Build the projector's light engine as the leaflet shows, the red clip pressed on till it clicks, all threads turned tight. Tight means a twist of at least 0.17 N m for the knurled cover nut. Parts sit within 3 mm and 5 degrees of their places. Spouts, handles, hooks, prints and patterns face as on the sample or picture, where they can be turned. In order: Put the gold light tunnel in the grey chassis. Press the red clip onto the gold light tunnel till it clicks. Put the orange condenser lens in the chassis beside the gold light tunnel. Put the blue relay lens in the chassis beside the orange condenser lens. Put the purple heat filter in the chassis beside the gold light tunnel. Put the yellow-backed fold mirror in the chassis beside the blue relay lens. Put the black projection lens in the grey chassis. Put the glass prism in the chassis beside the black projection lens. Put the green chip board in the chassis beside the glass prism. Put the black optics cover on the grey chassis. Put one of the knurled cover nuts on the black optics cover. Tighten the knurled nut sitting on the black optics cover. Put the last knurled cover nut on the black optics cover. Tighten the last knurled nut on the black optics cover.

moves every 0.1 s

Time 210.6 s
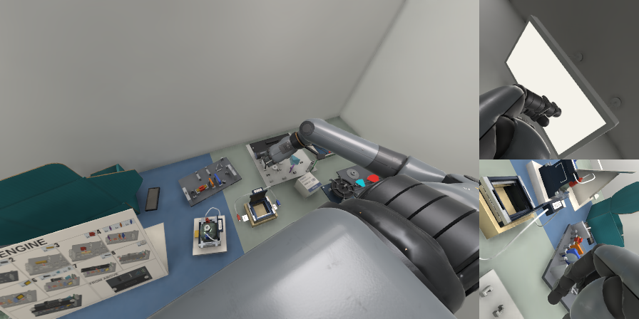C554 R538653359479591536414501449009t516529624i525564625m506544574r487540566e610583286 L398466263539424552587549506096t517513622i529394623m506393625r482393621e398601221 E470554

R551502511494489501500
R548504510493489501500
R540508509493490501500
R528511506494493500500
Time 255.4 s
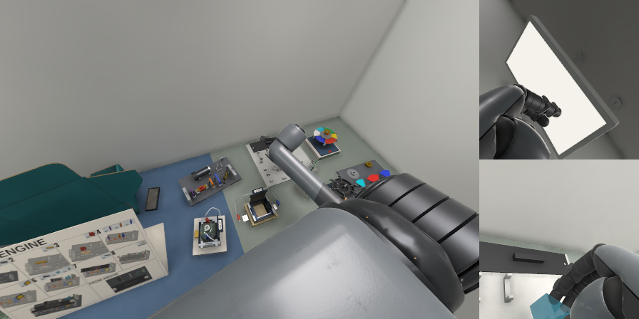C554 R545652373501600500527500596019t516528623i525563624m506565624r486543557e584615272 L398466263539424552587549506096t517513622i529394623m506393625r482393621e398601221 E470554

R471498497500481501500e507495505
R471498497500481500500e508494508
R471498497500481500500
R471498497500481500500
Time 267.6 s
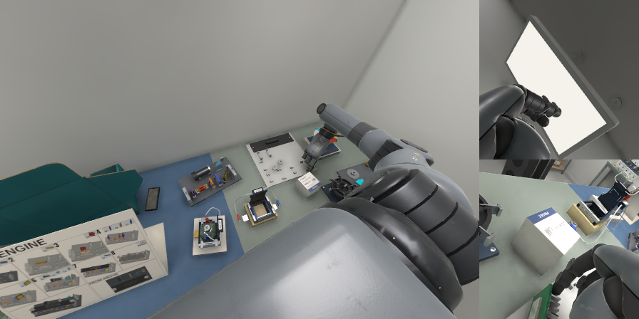C554 R584671370500600500428500431027t517516623i526576625m506544575r487540567e593585311 L398466263539424552587549506096t517513622i529394623m506393625r482393621e398601221 E470554

Rt500505500i499495500
hold
Rt500504500i499495500
Rt500504500i499495500
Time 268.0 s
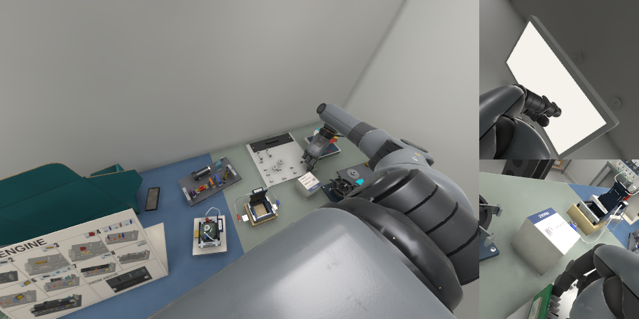C554 R584671370500600500428500431020t517521623i526571625m506544575r487540567e593585311 L398466263539424552587549506096t517513622i529394623m506393625r482393621e398601221 E470554

Ri499494500
Rt500501500i500497499
Rt501506499i500493498m500500498r500500498
Rt501511498i499489497m500500497r500500497
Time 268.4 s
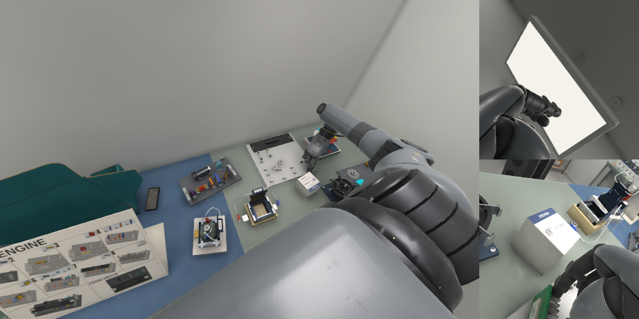C554 R584671370500600500428500431018t516521623i525568625m506544574r487540566e593585311 L398466263539424552587549506096t517513622i529394623m506393625r482393621e398601221 E470554

Rt502513498i499488497
Rt502514497i499487496m500500497r500500497
Rm500500497r500500497
Rm500500497
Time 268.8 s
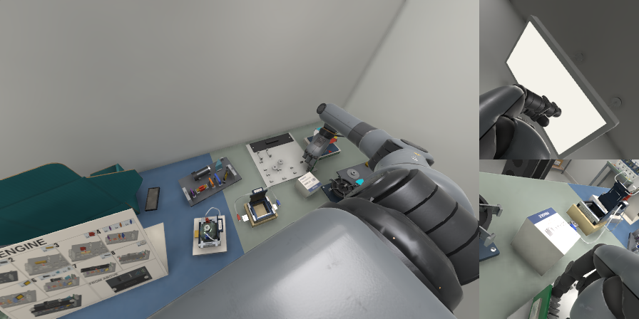C554 R584671370500600500428500431017t516523623i525568625m506544570r487540562e593585311 L398466263539424552587549506096t517513622i529394623m506393625r482393621e398601221 E470554

Rm500500497r500500497
hold
Rm500500497r500500497
hold
Rm500500497r500501498
hold
R500498500
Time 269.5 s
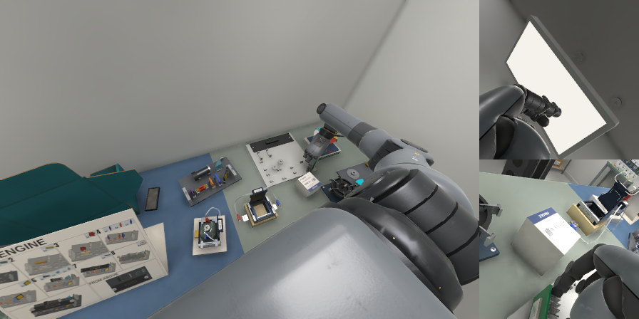C554 R584671370500600500428500431017t516523623i525568625m506544565r487541558e593585311 L398466263539424552587549506096t517513622i529394623m506393625r482393621e398601221 E470554

R500491500m500501498r500501499
R500481499e512487496
R497471499500501501500
R493465500501503502500
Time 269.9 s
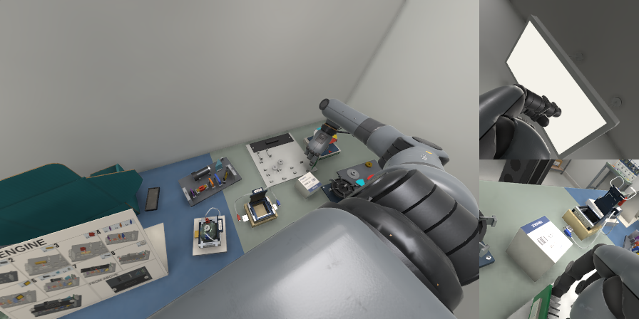C554 R584664370500600500427500431017t516523623i525568625m506545563r487542557e598581309 L398466263539424552587549506096t517513622i529394623m506393625r482393621e398601221 E470554

R486471500503508505500
R480480500505514508500
R475488500506516509500
R472493501506516509500
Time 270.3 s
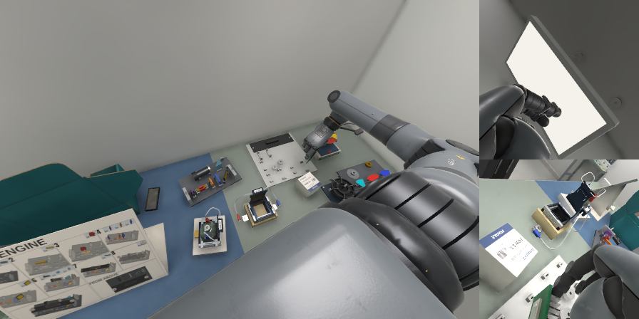C554 R575654370492599508416497445017t516523623i525568625m506545563r487542557e606576302 L398466263539424552587549506096t517513622i529394623m506393625r482393621e398601221 E470554

R471497501507516508500
R470498500508516508500
R469499500508517507500
R468499500507517506500e509500478
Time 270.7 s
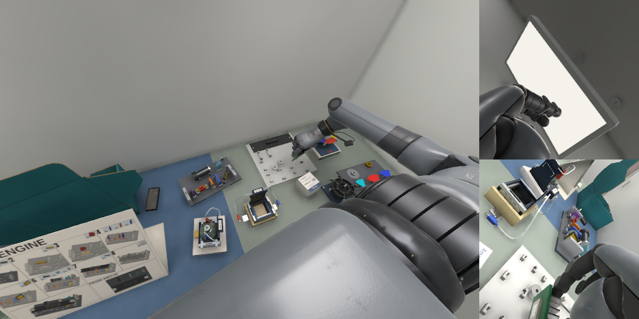C554 R562653371484596521406492467017t516523623i525568625m506545563r487542557e610578292 L398466263539424552587549506096t517513622i529394623m506393625r482393621e398601221 E470554

R467498500507517505500
R467499500507518504500
R466499501506519503500
R466499501506518502500
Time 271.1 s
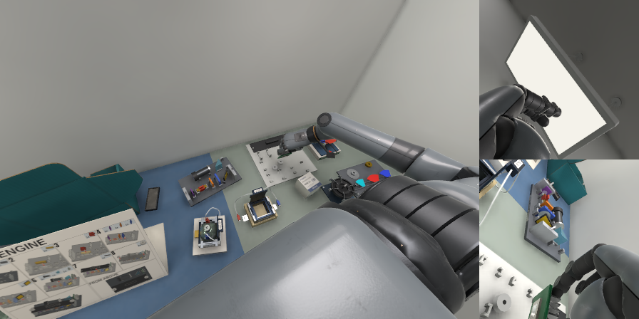C554 R548652371487593534401489492017t516523623i525568625m506545563r487542557e613577286 L398466263539424552587549506096t517513622i529394623m506393625r482393621e398601221 E470554

R468499502505517501500
R472499501503515501500
R471498500502514501500
R468498500501515501500e484548483
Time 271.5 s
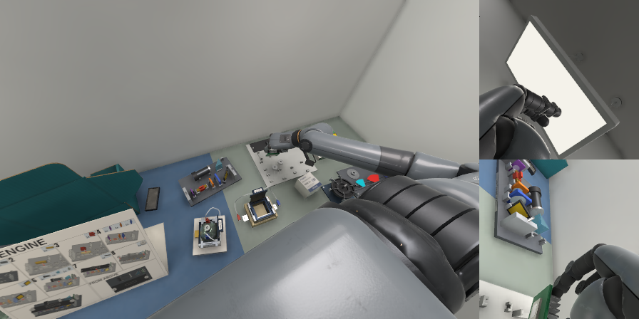C554 R537651372493592540402487512017t516523623i525568625m506545563r487542557e613576287 L398466263539424552587549506096t517513622i529394623m506393625r482393621e399601221 E470554

R466498502500517500500t504513498i499487497r500501499
R465498503499519500500
R463497503498519500500
R464498503496519500500
